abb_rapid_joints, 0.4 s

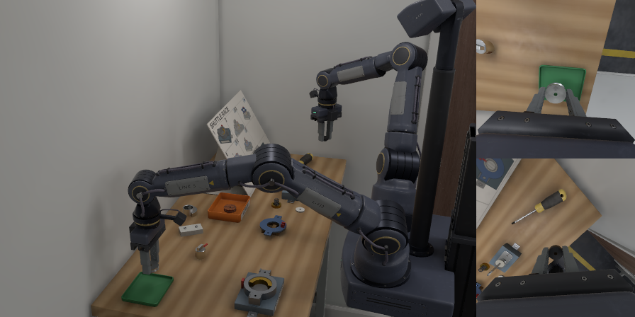R joints 67 6 39 98 -23 69 -164, 346 -454 999, 0 0 -100, -61 -80 0, 26. L joints 12 52 -8 44 -13 78 -11, 618 404 926, 0 0 -100, -8 100 0, 41. Torso joints 482. Base. Camera -4 1431 1737, 32 -86 -40, -94 -34 0
T_ROB_R: MoveAbsJ [67.0,6.1,39.0,98.4,-23.2,68.6,-164.2], vmax, fine, tool0;
T_ROB_R: g_MoveTo 26.5;
T_ROB_L: MoveAbsJ [12.2,51.7,-8.0,44.1,-12.9,78.5,-10.6], vmax, fine, tool0;
T_ROB_L: g_MoveTo 40.8;
Set_torso [482.3];
Set_base [0.0,0.0,0.0];

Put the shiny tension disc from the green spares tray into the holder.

T_ROB_R: g_MoveTo 17.0;
T_ROB_L: MoveAbsJ [1.4,42.5,-8.7,63.9,-14.5,71.7,0.9], vmax, fine, tool0;
T_ROB_L: g_MoveTo 31.8;
